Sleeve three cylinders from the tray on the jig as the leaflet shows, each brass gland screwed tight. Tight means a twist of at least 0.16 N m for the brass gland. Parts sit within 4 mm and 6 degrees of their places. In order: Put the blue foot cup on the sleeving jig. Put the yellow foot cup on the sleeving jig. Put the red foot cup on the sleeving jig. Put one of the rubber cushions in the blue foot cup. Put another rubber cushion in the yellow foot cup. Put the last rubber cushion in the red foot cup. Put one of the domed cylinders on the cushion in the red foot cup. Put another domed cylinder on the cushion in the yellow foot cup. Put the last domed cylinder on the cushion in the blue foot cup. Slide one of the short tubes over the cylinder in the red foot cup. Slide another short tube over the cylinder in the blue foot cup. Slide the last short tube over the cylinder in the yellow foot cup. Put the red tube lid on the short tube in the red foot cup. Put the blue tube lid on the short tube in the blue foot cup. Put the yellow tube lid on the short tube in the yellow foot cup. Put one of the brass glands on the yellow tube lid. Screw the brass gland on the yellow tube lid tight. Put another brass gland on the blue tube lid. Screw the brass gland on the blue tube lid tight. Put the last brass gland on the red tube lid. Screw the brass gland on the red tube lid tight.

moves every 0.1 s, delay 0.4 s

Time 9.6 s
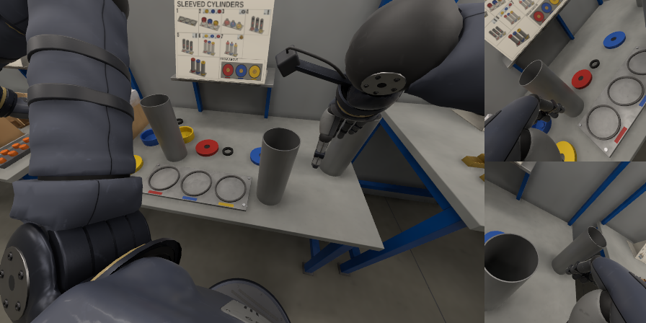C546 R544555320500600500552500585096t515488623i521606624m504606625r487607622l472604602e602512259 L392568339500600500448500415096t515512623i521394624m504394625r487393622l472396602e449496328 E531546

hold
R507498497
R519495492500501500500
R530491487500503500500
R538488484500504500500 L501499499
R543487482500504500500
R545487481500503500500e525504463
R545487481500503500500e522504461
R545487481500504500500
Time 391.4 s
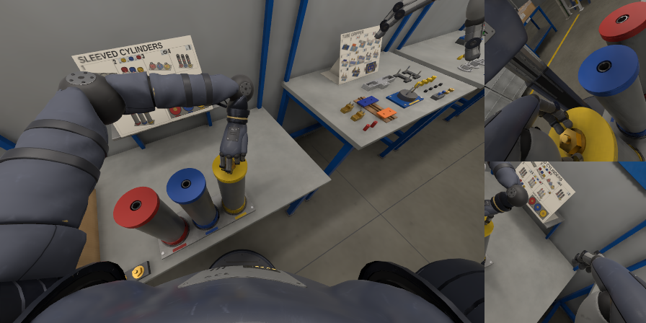C555 R590533348500600499430500571096t515468611i521624612m504625612r488626609l470621588e630525269 L490607329499600500504500600040t518481624i524426625m505426625r491459560l478460554e425545320 E500555

L500500500500481499500r500500502l500500502
L500500500500491499500r500500502e491497496
L500500500r500500502
Lr500500502l501500501
L500501500500500500500r500500502
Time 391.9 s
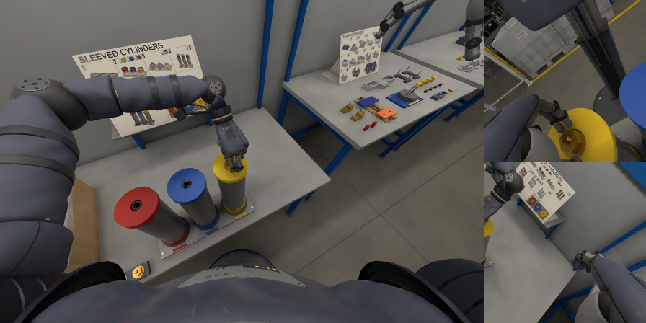C555 R590533348500600499430500571096t515468611i521624612m504625612r488626609l470621588e630525269 L490607329499600500445500583042t516482624i524425625m506425625r490459562l478460557e412545316 E500555

Lt499494500i500506500m500506500l501501502
L499500499t499488500i500512500m500512500
L499500498t500488500m500512500l500501501
Lt500495499i499502499m500502499
Lt502484495i498505498m500504497r500500498l500500498
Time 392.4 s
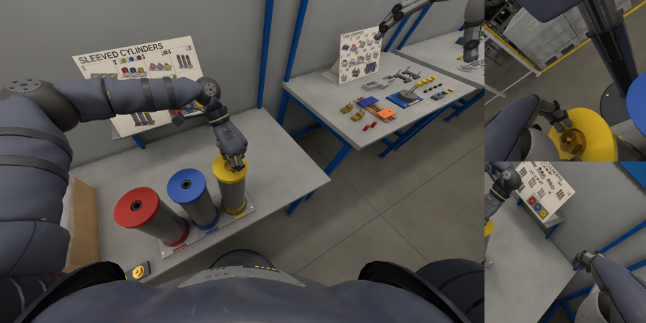C555 R590533348500600499430501571096t515468611i521624612m504625612r488626609l470621588e630525269 L490608329500600500438500579042t516482624i524425625m506425625r490459565l479460559e410544315 E500555

L499501500t503473491i498510496m499509495r500500497
Lt503471490i498513496m499512495l501500497
Lt504471490i498515496m500514495r500500497l501499497
Lt504472490r500500497
Li498515496l501500498
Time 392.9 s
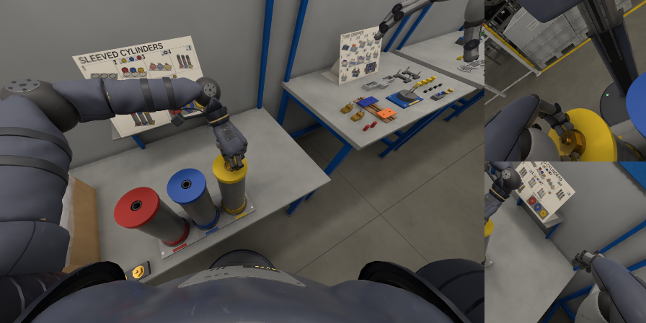C555 R590533348500600499430500571096t515468611i521624612m504625612r488626609l470621588e630525269 L490608329500600500438500579028t515475624i524432625m506432625r490459566l479461559e409544315 E500555

Lm499513495r500500497l500500498
hold
L500500499500502500500r500499497l500500498
L500500499500508500500
L500500499500517500500r500499498l500499498
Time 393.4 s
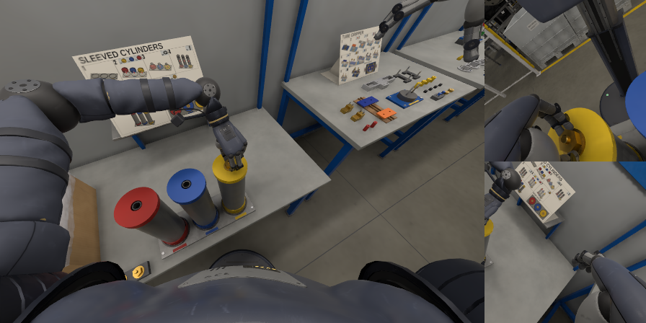C555 R590533348500600499430500571096t515468611i521624612m504625612r488626609l470621588e630525269 L489608329500600500438500579026t514474624i524433625m506433625r490460560l479460555e409545315 E500555

L500500500500526500500
L500500500500532500500e528500510
L499500499500535500500t496472490i499516495m501510496r499499499l500499499
L499500500500533501500t493472490
L499500500500526501500t491471490e522496505
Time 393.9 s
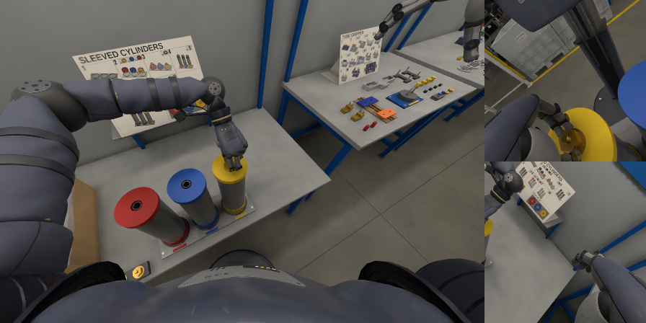C555 R590533348500600499430501571096t515468611i521624612m504625612r488626609l470621588e630525269 L489608329500600500454500589025t519474624i523432625m505434625r490459557l479459552e412545316 E500555

L499500500500518500500t490471489r500499499
L499500500501509500500
Lt490472489
L500500500500501500500
L500500500
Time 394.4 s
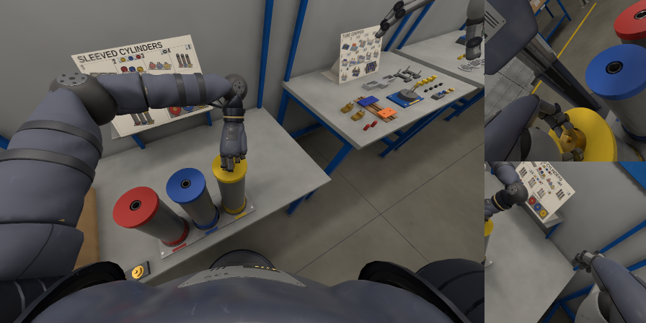C555 R590532348500600499430500571096t515468611i521624612m504625612r488626609l470621588e629525269 L489607329500600500510500599025t522473624i524432625m506435625r490458556l478458551e427544321 E500555

hold
Lt496482494i499510497m500509497
L500499500t499496499i500502499m500502499
L501499500500498500500t500501500i500499500m500499500
L501499500500491500500t500502500i500497500m500497500
L500499500500483500500t500503500i499497500m500497500
L500500500500473500500t499505500i499495500m500495500r500500501l500500501
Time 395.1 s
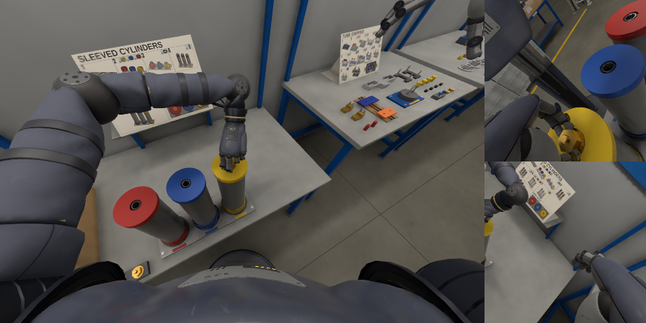C555 R590532348500600499430500571096t515468611i521624612m504625612r488626609l470621588e629525269 L489607329500600500512500599026t517474624i525433625m506433625r490457556l478458551e427544321 E500555

L500500500501464500500t499506500i499494500m500494500r500502504l500502504e471500492
L499500500501459500500i500496500m501496500r500501504l500501503e466497489
L499500499500458499500t499502500r500502506l501502505e464495486
L500500499500460499500l500500503
L500499500500464499500t499500500r500500504l500500503
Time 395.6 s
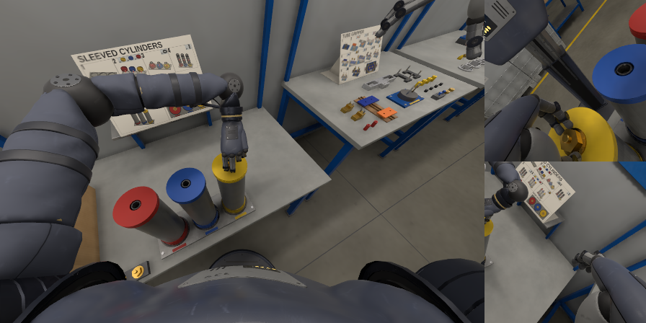C555 R590532348500600499430500571096t515468611i521624612m504625612r488626609l470621588e629525269 L490607329500600500479500598036t517479624i524427625m506428625r490457556l478458551e418545319 E500555

L500499500500472499500r500500502l500500502e478494488
L500500500500481500500r500500502
L500500500500491500500r500500502
Lr500500502l501500501
hold
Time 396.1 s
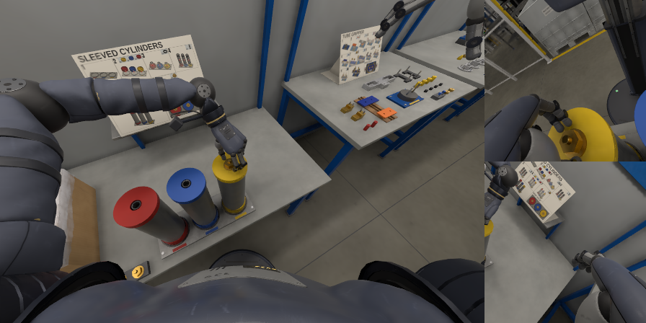C555 R590532348500600499430500571096t515468611i521624612m504625612r488626609l470621588e630525269 L490607329500600500419500558042t516482624i524424625m507425625r490459563l478460557e403542311 E500555

hold
L500500499500486500500t500495500i500506500m500505500l500501501
L500500498500473500500t500489500i500512500m500512500e486484489
L500499497500469500500t500489500i499512500
L500499497500471499500t500499500i499500500m500499500
